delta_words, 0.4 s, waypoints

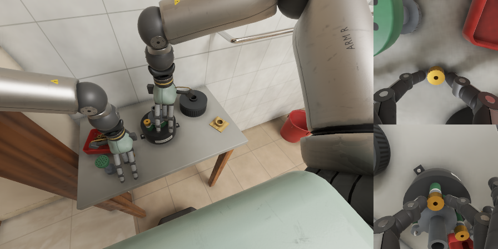R -70 427 379, 0 100 0, -12 0 -99, 22, tips 0 -21 145, 23 79 145, 0 19 147, -23 78 145. L -226 539 260, 1 100 -1, -21 1 98, 27, tips 0 23 145, 23 -102 129, 0 -22 146, -23 -101 131. Base. Camera 558, 0 80 61, 100 0 0

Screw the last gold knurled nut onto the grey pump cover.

R right 10 away 15 open 6t500497500i500513493m500503500r500513493 L right 0 tipaway 0 close 21t500494500m500505500r500497497 B500500500
